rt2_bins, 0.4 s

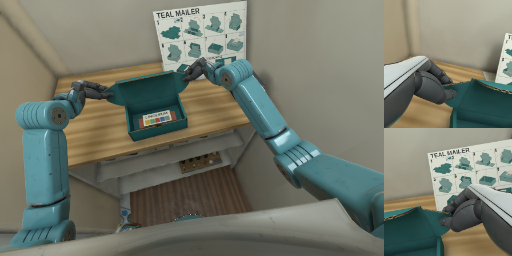R 611 -52 996, 22 73 -65, 96 -27 2, 0, tips 14 39 124, 22 49 125, 4 54 126. L 565 217 998, 45 -62 -64, -82 -58 -2, 0, tips 14 -38 124, 21 -51 125, 4 -55 126. Base. Head -8 57. Camera 123 -9 1395, 55 -8 -83, -14 -99 0

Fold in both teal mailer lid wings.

0 119 134 128 128 129 77 255 128 128 128 128 128 128 128 128 128 121 119 128 128 128 177 255 130 119 123 128 133 125 128 132 126 128 128 128 128 128
